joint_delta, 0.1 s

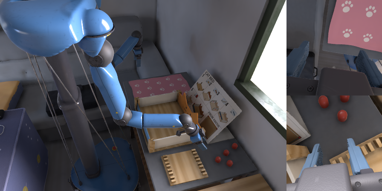R joints 16 5 87 -3 -56 5, 568 -364 111, 54 -20 -82, -34 -94 1, 50. L joints 35 4 112 0 -115 -35, 377 429 201, 1 0 -100, 0 -100 0, 94. Torso joints 778. Base. Camera 66 -926 1082, 19 72 -67, 97 -26 0

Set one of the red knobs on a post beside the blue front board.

R509506488510505490500 L489497508496496509500 B508471499
